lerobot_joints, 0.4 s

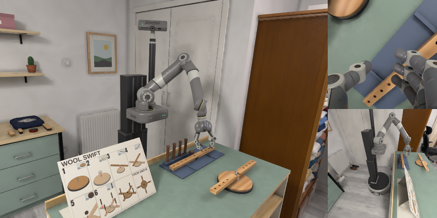R joints -63 44 -57 124 62 42 87, 547 125 127, 23 6 -97, -77 -60 -21, 41, tips 0 -33 176, 30 31 178, 0 31 178, -30 31 178. Torso joints 852. Base. Camera 1265 -997 710, -69 68 -25, 70 72 4
{"j1.pos": -62.5, "j2.pos": 44.1, "j3.pos": -57.1, "j4.pos": 123.5, "j5.pos": 61.8, "j6.pos": 42.2, "j7.pos": 86.7, "grip.pos": 27, "thumb_x.pos": 0.0, "thumb_y.pos": -33.2, "thumb_z.pos": 176.3, "index_x.pos": 30.3, "index_y.pos": 31.2, "index_z.pos": 178.1, "middle_x.pos": 0.0, "middle_y.pos": 31.4, "middle_z.pos": 177.9, "ring_x.pos": -30.3, "ring_y.pos": 30.9, "ring_z.pos": 177.7, "t1.pos": 851.9, "forward.pos": 0.0, "left.pos": 0.0, "turn_left.pos": 0.0}

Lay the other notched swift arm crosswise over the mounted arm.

{"j1.pos": -69.0, "j2.pos": 47.1, "j3.pos": -62.3, "j4.pos": 123.2, "j5.pos": 54.1, "j6.pos": 51.0, "j7.pos": 107.6, "grip.pos": 27, "thumb_x.pos": 0.0, "thumb_y.pos": -33.1, "thumb_z.pos": 176.3, "index_x.pos": 30.3, "index_y.pos": 30.6, "index_z.pos": 178.2, "middle_x.pos": 0.0, "middle_y.pos": 31.7, "middle_z.pos": 177.9, "ring_x.pos": -30.3, "ring_y.pos": 31.0, "ring_z.pos": 177.7, "t1.pos": 851.9, "forward.pos": 0.0, "left.pos": 0.0, "turn_left.pos": 0.0}
